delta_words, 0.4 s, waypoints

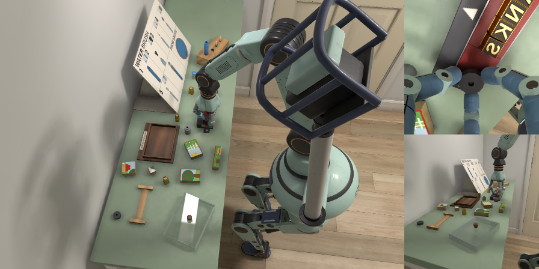R 22 1196 906, 0 100 0, 98 0 -18, 25, tips 0 -21 147, 17 11 147, -18 10 147. Base. Camera 1243, 0 82 57, 100 0 0

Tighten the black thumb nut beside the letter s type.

R up 2 ccw 54 open 6t500497500i502501500m497502500 B500500500
